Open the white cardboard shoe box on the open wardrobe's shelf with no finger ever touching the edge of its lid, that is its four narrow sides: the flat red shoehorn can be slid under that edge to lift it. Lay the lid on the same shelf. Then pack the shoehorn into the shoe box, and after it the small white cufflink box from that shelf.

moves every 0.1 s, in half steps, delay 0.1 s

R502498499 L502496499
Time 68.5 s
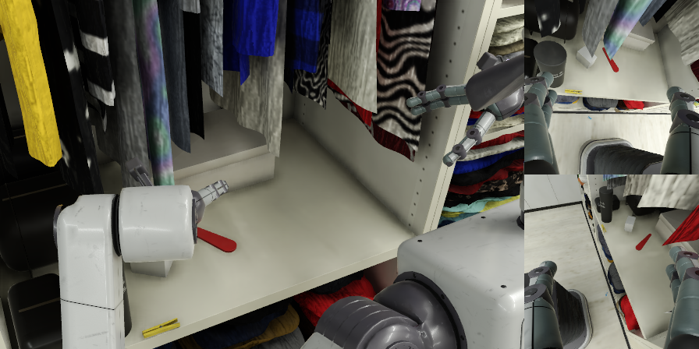C537 R576630458417555489482493598126t500425646i512574647m488574647e672674490 L475637409495562578585461536126t500575645i512426647m488426647e476675305

hold
L504498499
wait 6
R505496496497502499500 L502498499499498498500t500499500i500501500m500501500
R512490482479510495500t500506500i500494500m500494500 L500514500499488485500t500494500i500506500m500506500
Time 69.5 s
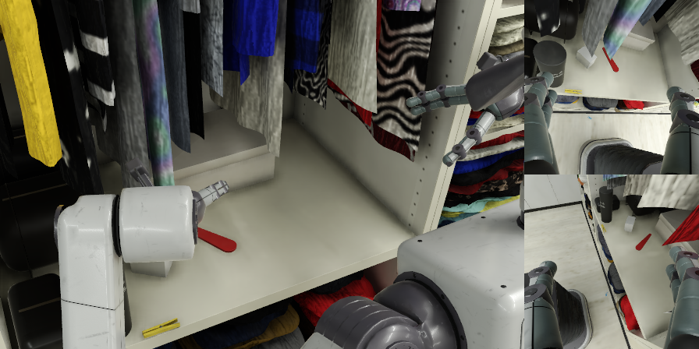C537 R576630458417555489483494598126t500425646i512574647m488574647e671674491 L475638409495562578584461537126t500575645i512426647m488426647e476675305

R520484469460520492500t500512500i500489500m500489500 L500532500498476473500t500488500i500512500m500512500
R520486464451524489500t500511500i500489500m500489500 L500540500498470467500t500488500i500512500m500512500
R519488465448522488500t500509499i500490499m500490499 L499540503498468467500t500490500i500511500m500511500
R516494468446520489500t500507500i500489500m500489500 L500540504498470467500t500493500i500511500m500511500
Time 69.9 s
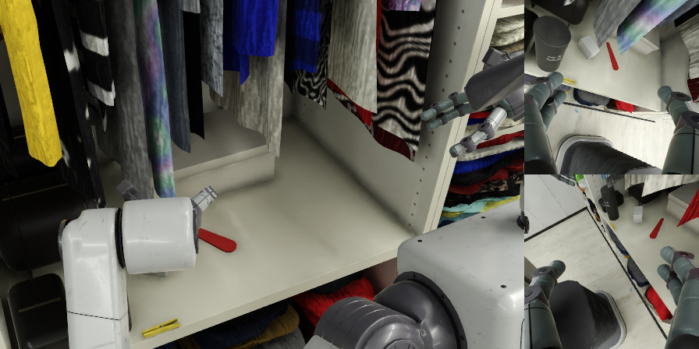C537 R580627451419557483499527596105t500438646i512561647m488561647e672670492 L474646409493564576565445553104t500561646i512440647m488440647e481678303

R513498472445518491500t500506500i500489500m500489500 L500540504498470467500t500495500i500511500m500511500
R511502472443514492500t500506500i500488500m500488500 L501540504499468464500t500495500i500511500m500511500
R508506476444512494500t500506500i500489500m500489500 L501538504500470466500t500494500i500511497m500511497
R504512477444510494500t500507500i500489500m500489500 L502540506498470467500t500493500i500511493m500511493
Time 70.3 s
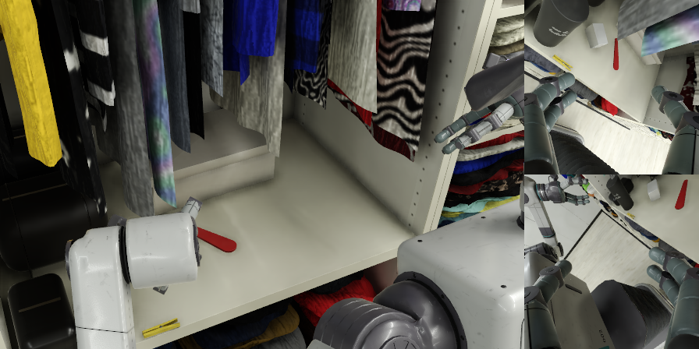C537 R582628445420552470512563576084t500445646i512547647m488547647e674675490 L474655411494567574535432565084t500555646i512454646m488454646e485681300

R503516480443506496500t500508500i500488500m500488500e510566464 L501540508498470467500t500492500i500512487m500512487
R499520481442504499500t500509500i500488500m500488500e509580451 L501542508499470464500t500491498i500512487m500512487e514498486
R496524484442504501500t500509500i500488500m500488500e513584439 L504542509500470466500t500491494i500510491m500510491
R494526485442502501500t500509500i500495500m500495500 L506542510500468466500t500491491i500503496m500503496
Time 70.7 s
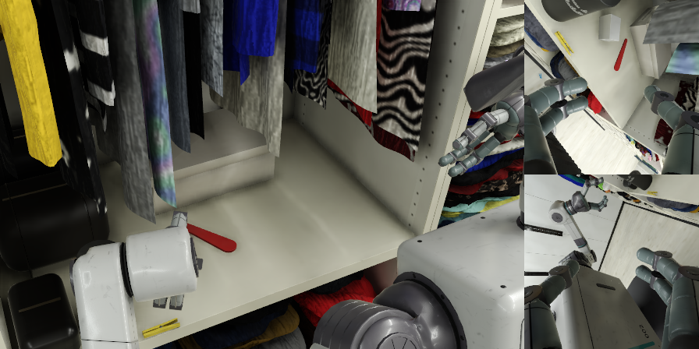C537 R581632441420537453517589542060t500455646i512533647m488533647e677690480 L474665413495569572501428569057t500544644i512469632m488469632e489682298

R493530488443500503500t500509500i500495500m500495500 L504542511500470466500t500490487i500502498m500502498
R489534489442498505500t500512500 L505546513500470466500t500489489
R488534492443498507500t500502499 L506546515500470468500t500493497i500503499m500503499
R486536492443498507500t500509498i500491498m500491498 L509548518500470468500t500498505i500506499m500506499
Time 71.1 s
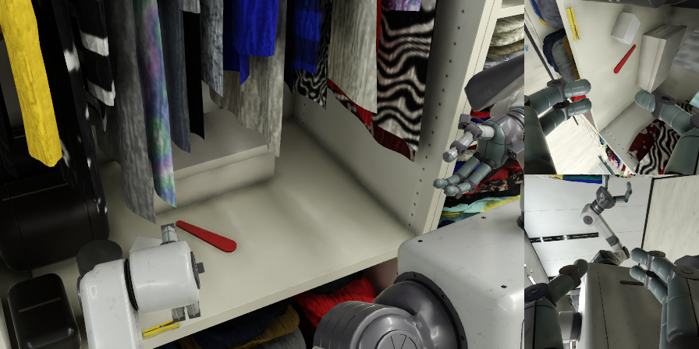C537 R579639439419511442513599501045t500466646i512529647m488529647e680708460 L474675416496570571467432566042t500531631i512472630m488472630e492684296

R484538493442498505500t500504500i500499500m500499500 L511550522502470467500t500505503i500501500m500501500
R483538496443496503500t500506499i500496499m500496499 L512552525502470467500t500500496i500499501m500499501
R484540498442496501500t500501501i500503501m500503501 L513554529502468467500t500498494
R483538500443498496500 L517554534505470468500t500496496
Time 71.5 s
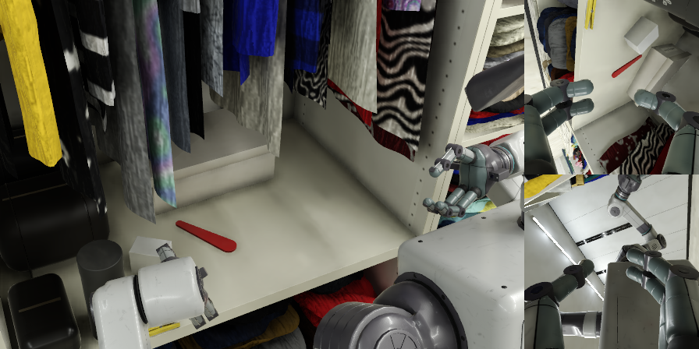C537 R575647438421484441512591460036t500471645i512525646m488525646e681718435 L477687421498570571438443554042t500532631i512473631m488473631e494685296

R480536503443498492500 L521556539506470470500i500503499m500502499
R479534506444498489500e497510432 L524554544506470470500i500499500m500499500
R478534509445496485500e500506444 L523554549506468470500i500499500m500499500
R477530513445496480500 L521550550504468473500
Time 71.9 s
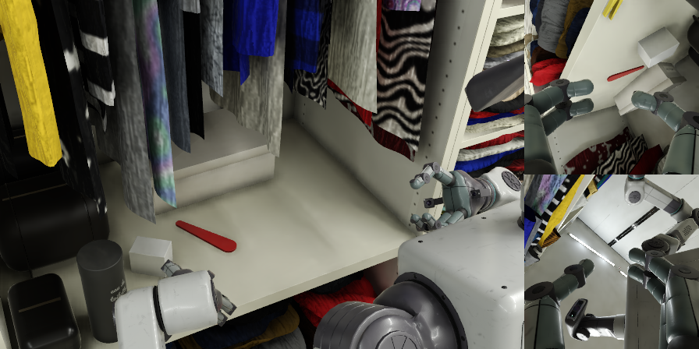C537 R570655439420467450519565426039t500471646i512527647m488527647e682721419 L481700431497568573416459535040t500530630i512473631m488473631e493688299

R477526518448494477500 L522546552503468473500
R476526522451494472500 L521542554501466474500
R476522526454492469500 L518538557501464474500
R475518529457490465500 L516532558499464475500
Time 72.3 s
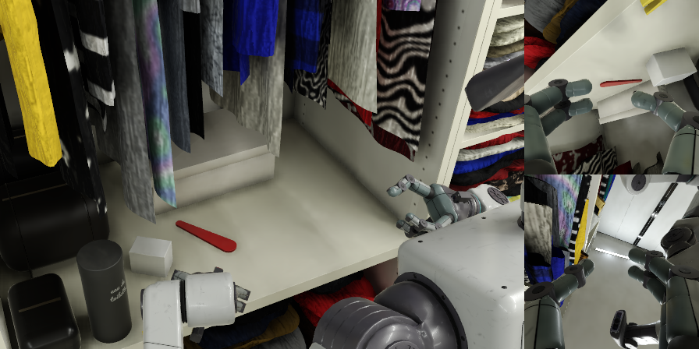C537 R564660444415467459533528410039t500471646i512527647m488527647e685720421 L485710443492568573404476511040t500530630i512472631m488472631e489695310

R475516531458488463500 L515530561498464473500
R476516533458490463500 L514524559496464474500
R475520535456494463500 L512522560494462474500
R476528537453502467500 L510516560492462475500
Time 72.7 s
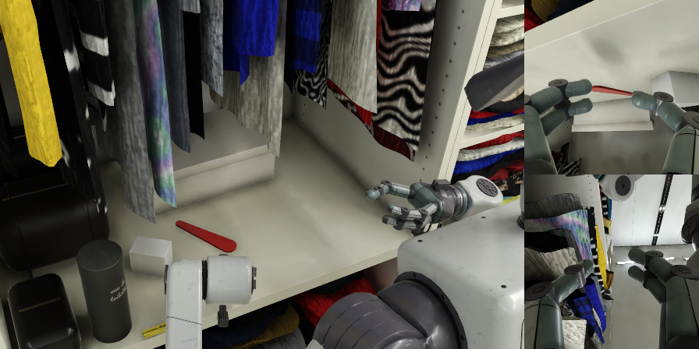C537 R558665452410478461542488410039t500471646i512527647m488527647e687715436 L487716456486572568401495485040t500530630i512472631m488472631e490707328

R475536535452510471500e510490520 L509512561492464475500
R476542533453518478500 L507510562491464478500
R477548530452526482500 L505508562489462476500
R481550529456534487500 L502504561487464477500e499504608
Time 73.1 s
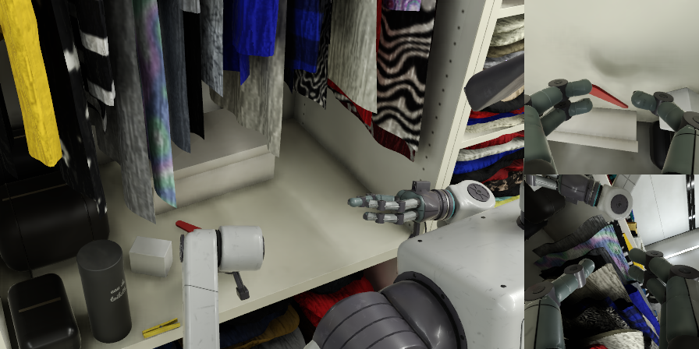C537 R552675460403484479526450417039t500471646i512527647m488527647e690714436 L488720470482579558410511458040t500530630i512472631m488472631e495716351

R482550526460540490500 L500504560485464478500e474480600
R483550522463544493500 L494504556482466477500e465466597
R484554519466546494500 L489504556478468476500e465460599
R486552518469548497500e511486534 L485502555474470478500e467450603
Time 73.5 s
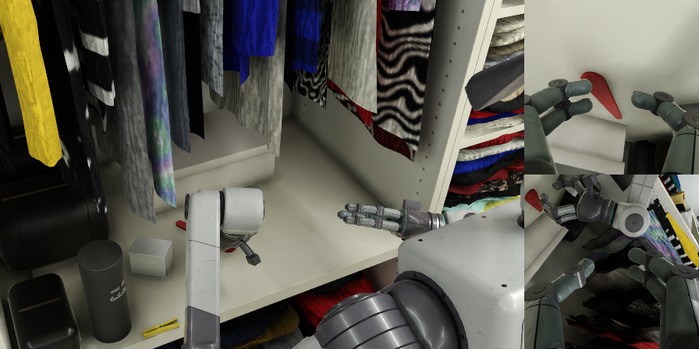C537 R548686466402489514499428431039t500471646i512527647m488527647e693714431 L487722482483589542426517435040t500529630i512472631m488472631e489710372

R488552520471550498500e494494534 L480500553472472479500e470442600
R490554519473552497500e467520491 L475498546469474480500e474434594
R489556515473554497500e443542447 L470498539467478481500e478426592
R488556513474554499500e424548420 L464494535462482480500e482416593
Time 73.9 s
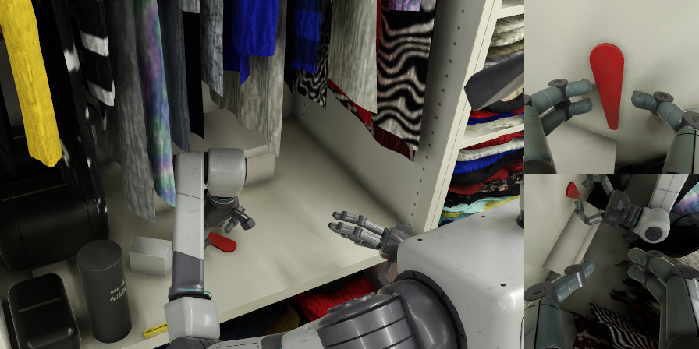C537 R546698471414496551476415453039t500471646i512527647m488527647e688717430 L481723492491598518443510418040t500529630i512472631m488472631e483696393

R487550511478550500500e419544418 L464494529463486482500e488414586
R494530507487532499500e443526447 L479494517479492489500e496442555
R499508503496512500500
R502498499 L501496497500500500500
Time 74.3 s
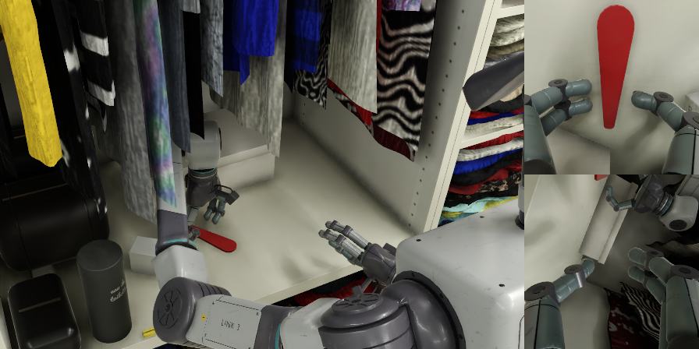C537 R544706474428503570466411469039t500471646i512527647m488527647e677723418 L477722496500600500449500414040t500529630i512472631m488472631e481684404

hold
hold
hold
L502498499
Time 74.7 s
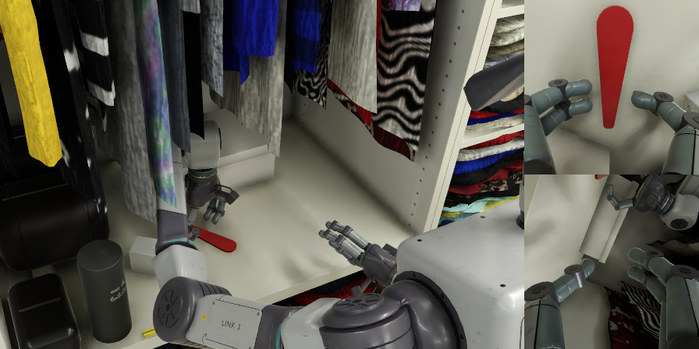C537 R544706474429503570466411469039t500471646i512527647m488527647e677723418 L476722496500600500449500414040t500529630i512472631m488472631e481684404

R502494499 L504496499
hold
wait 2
L502498499
L502502499
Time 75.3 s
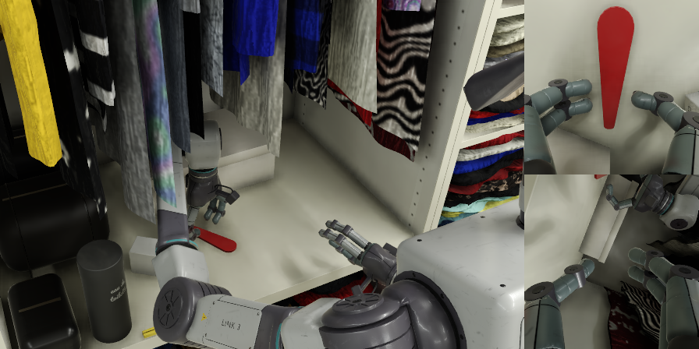C537 R544706474428503570466411469039t500471646i512527647m488527647e677723418 L477722496500600500449500414040t500529630i512472631m488472631e481684404

L504506499e496492501
L503508497e491490499
L501506497e494490500
L499506498500502500500e496492501
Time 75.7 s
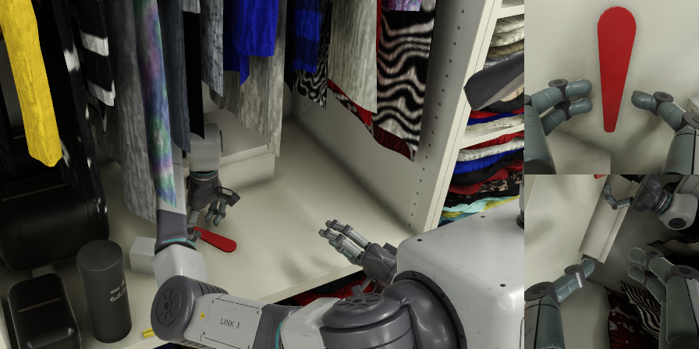C537 R544706474428503570466411469039t500471646i512527647m488527647e677723418 L477724496499600500449500414040t500529630i512472631m488472631e480683403

L502504499e497492503
L502506499e496492501
L502506499e497494503
R502496499 L502504499
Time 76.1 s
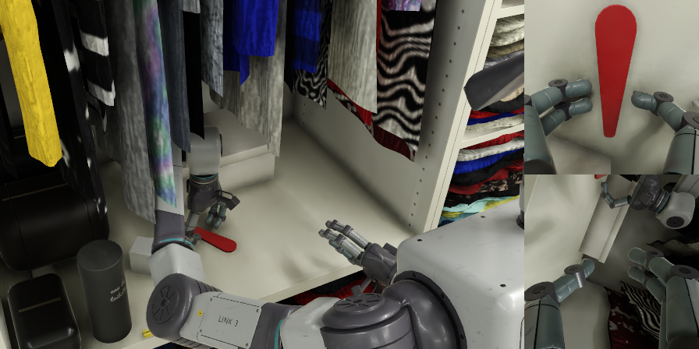C537 R544706474428503570466411469039t500471646i512527647m488527647e677722418 L477726496499600500448500414040t500529630i512472631m488472631e478682403

L501506497
L501504497
L501504497
L502504499
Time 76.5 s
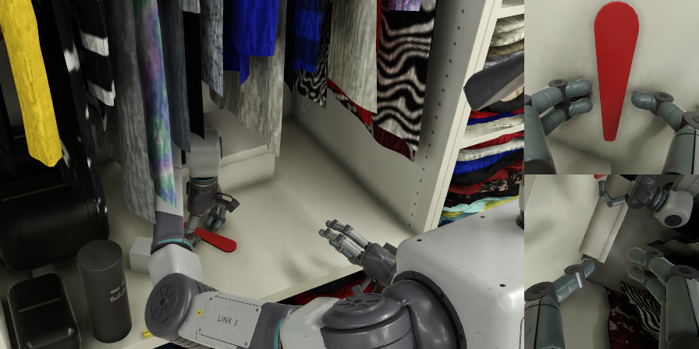C537 R544706474428503570466411469039t500471646i512527647m488527647e677723418 L477728496500600500448500414040t500529630i512472631m488472631e478682402

L502504499
L502496499
hold
hold
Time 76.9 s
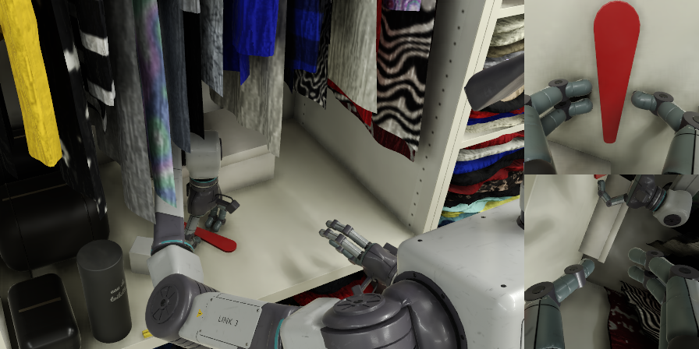C537 R544706474428503570466411469039t500471646i512527647m488527647e677723418 L477728496500600500448500414040t500529630i512472630m488472630e478682402

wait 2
L501498497
Lt500499500m500501500
Lt500494500i500505500m500505500
hold
Li500505500m500505500
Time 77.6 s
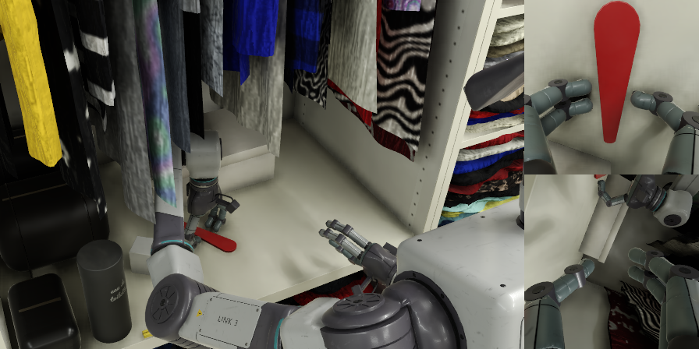C537 R544706474428503570466411469039t500471646i512527647m488527647e677723418 L477728496500600500448500414035t500526630i512474630m488474630e478682402

Lt500498500i500505500m500505500
Li500505500m500505500
Lt500498500i500505500m500505500
L502498499t500497500i500505500m500505500
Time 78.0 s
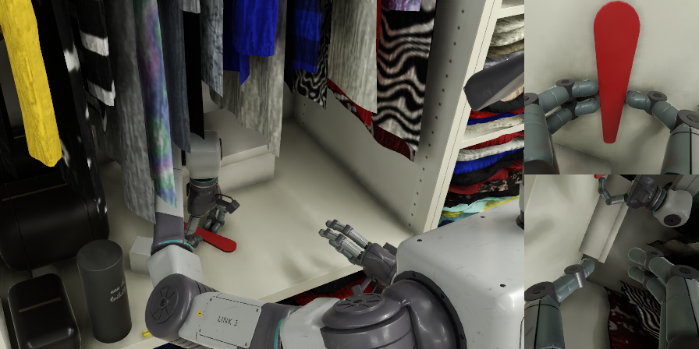C537 R544706474428503570466411469039t500471646i512527647m488527647e677723418 L477728496500600500448500414026t500523630i512480630m488480630e478682402

Lt500502500i500499500m500505500
L502500499t500500499i500501500m500500499
Lt500494497i500505498m500503498
Lt500488494i500509496m500507496
L501498497t500486493i500511495m500510495
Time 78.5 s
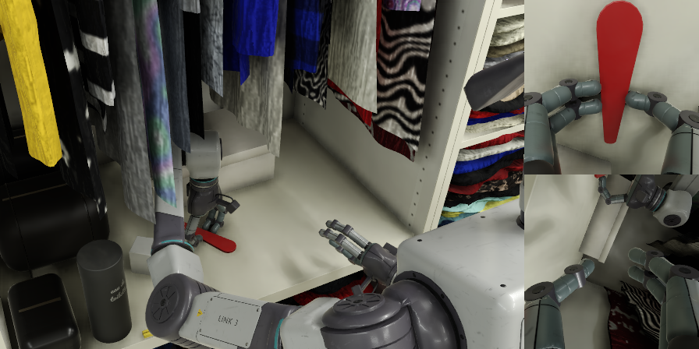C537 R544706474428503570466411469039t500471646i512527647m488527647e677723418 L477728496500600500448500414022t500522629i512482630m488483630e479682402

hold
Lt500486493i500512495m500511495
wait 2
R489500511t500504500i500497500m500497500 L517484500505494496500
R477502524501502502500t500504499i500496499m500496499 L534472504510488492500
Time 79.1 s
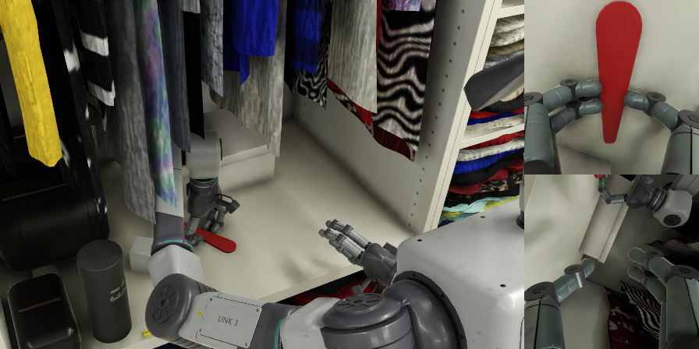C537 R543706475428503570466411469038t500472646i512527647m488527647e676723418 L478727496501600501450501414022t500522629i512482630m488483630e478683402

R470504529t500502500i500498500m500498500 L543472507513484491500
R470504529503502501500t500501500i500499500m500499500 L546482508515482488500
R470504529503502501500 L545486511516482485500
R470504529503502503500 L543484516514484482500
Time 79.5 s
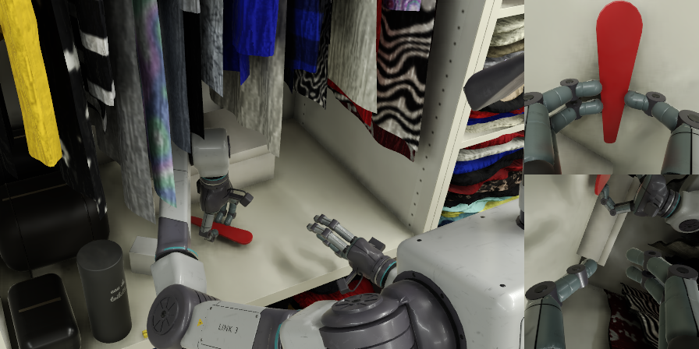C537 R536707481430501571467411468033t500474646i512525647m488525647e668725421 L487723498509599512461514409022t500522629i512482630m488484630e480687399

R472506528 L540482519514484480500
R473506530501502502500 L540478519513486478500
R472504528501502502500 L538478520513488478500
R472504528503502501500 L536474520511490479500
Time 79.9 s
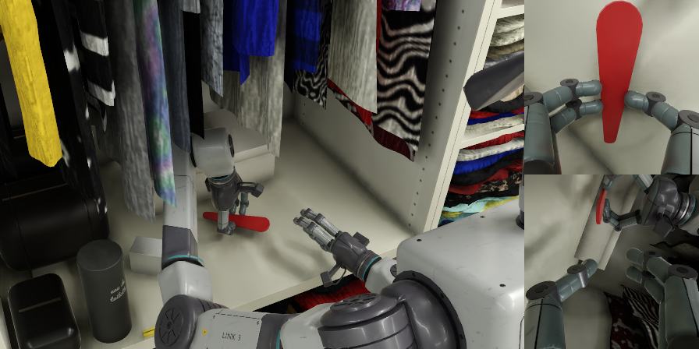C537 R530709487431499572468411467033t500474646i512525647m488525647e661725424 L496720503522595523474528407022t500522629i512482630m488484630e482690399

R472504528503502501500 L535474523510490477500
R474504527501502502500e466498524 L532474522510492477500
R485502517e479498519 L520484512507494484500
R495498504
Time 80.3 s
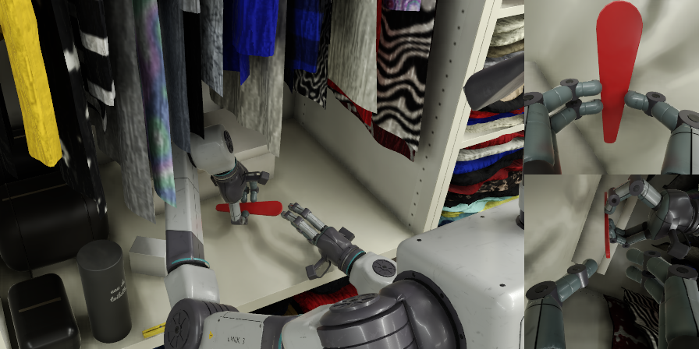C537 R525710493432497573468411467033t500474646i512525647m488525647e655725428 L502715508534589530485537408022t500522629i512482630m488484630e485693400

L502496499
hold
hold
hold
R487498516504500499500t500502500i500498500m500498500
